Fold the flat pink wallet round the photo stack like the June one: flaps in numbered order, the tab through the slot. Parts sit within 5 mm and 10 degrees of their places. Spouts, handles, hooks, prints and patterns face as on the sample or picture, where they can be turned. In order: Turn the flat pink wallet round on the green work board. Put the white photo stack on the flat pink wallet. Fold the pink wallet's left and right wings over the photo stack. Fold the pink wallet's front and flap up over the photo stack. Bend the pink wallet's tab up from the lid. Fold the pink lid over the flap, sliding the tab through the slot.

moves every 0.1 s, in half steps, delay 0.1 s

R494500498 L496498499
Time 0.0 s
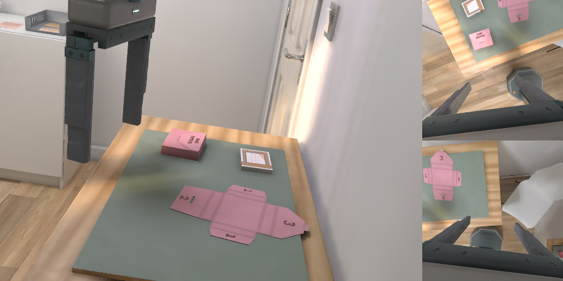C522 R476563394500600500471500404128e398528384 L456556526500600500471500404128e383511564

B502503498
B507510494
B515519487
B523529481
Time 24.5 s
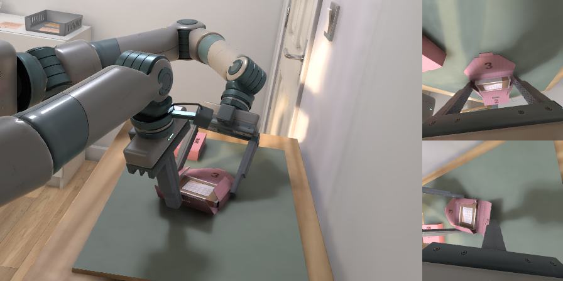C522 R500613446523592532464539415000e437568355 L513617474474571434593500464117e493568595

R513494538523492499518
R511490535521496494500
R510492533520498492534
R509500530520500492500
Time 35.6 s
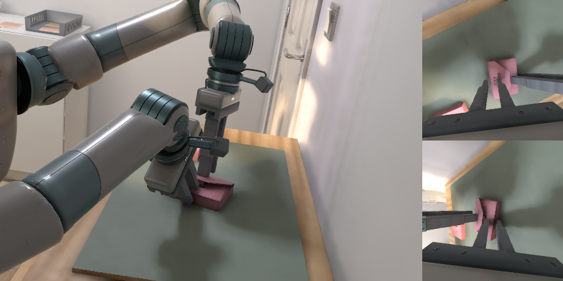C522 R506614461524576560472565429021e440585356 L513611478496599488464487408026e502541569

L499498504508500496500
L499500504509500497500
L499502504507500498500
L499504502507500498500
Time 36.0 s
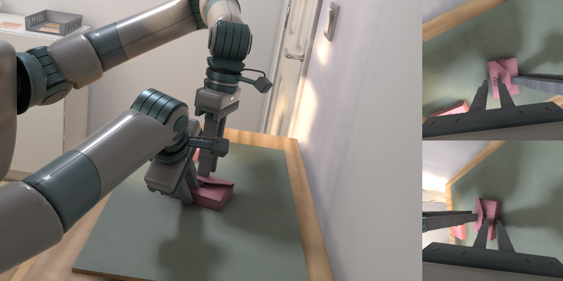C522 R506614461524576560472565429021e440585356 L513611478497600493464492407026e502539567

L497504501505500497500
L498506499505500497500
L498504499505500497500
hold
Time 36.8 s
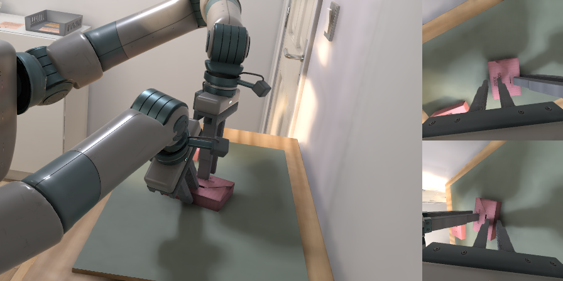C522 R506614461524576560472565429020e440585356 L514612478499600496464496407026e503538564

R482448460485500506500 L513454532503500499500e489502522
R477438450480500508540 L516444541503500499540e487502527
R473432441473500510540 L519440551503500499540
R473430436469500511540 L519442557503500499540
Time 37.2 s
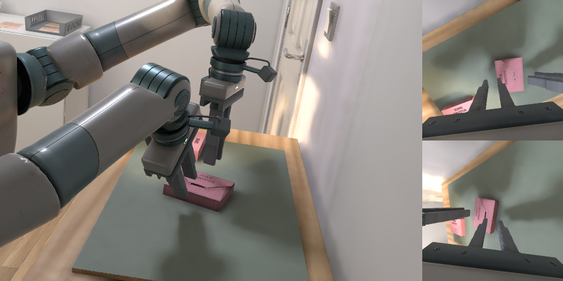C522 R503606454521582553470557423046e439577355 L516605484499600497464497407040e501538568

R474436439469500511540 L520448555505500497540
R476442446473500510540 L517456550505500497540
R479454455478500510529 L514464540504500499540
R484466465483500507500 L511472531503500499522
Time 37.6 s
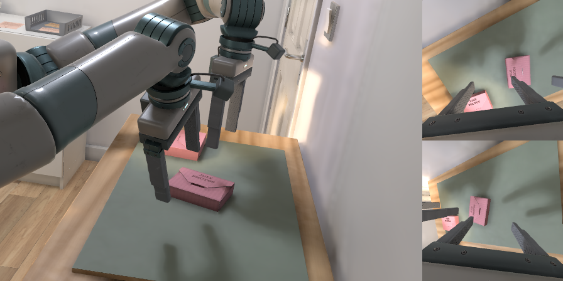C522 R499596444515591538467541415125e437562357 L520597493500600499464499407120e497538575

R490478480 L504482518
R495490490495500503500 L501490509
hold
R496498499
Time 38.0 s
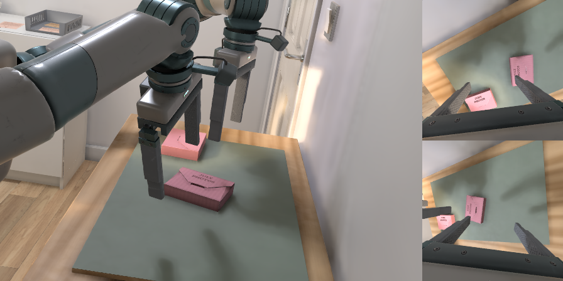C522 R498592440513594532466535413128e436556358 L521594497500600500464500407128e496538577

hold
hold
hold
hold
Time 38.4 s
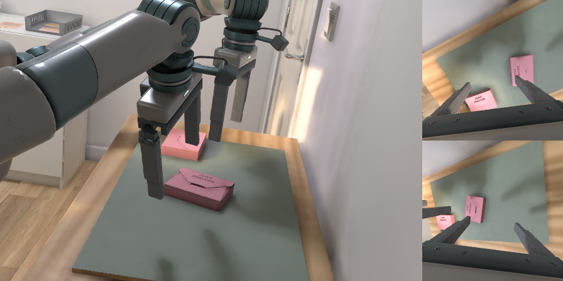C522 R498592441512594532466534413128e437556358 L521594497500600500464500407128e496538577

hold
hold
hold
hold
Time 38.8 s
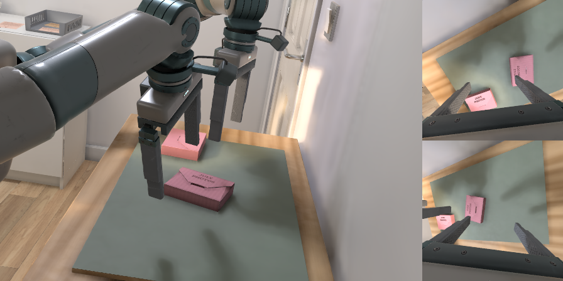C522 R498592441512594532466534413128e437556358 L521594497500600500464500407128e496538577

done
